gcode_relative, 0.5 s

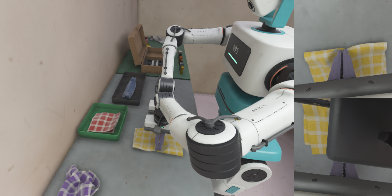R 380 43 16, 0 0 -100, 100 -4 0, 3. L 385 149 20, 0 -1 -100, 100 -4 0, 3. Base. Camera 408 623 624, 7 -81 -58, -99 -12 4

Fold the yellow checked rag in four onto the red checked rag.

T1 G91 G1 X0.0 Y0.0 Z0.0 A0.0 B0.0 C0.0 S11.1
T2 G91 G1 X-0.7 Y0.5 Z-0.9 A0.0 B0.0 C0.0 S0.0
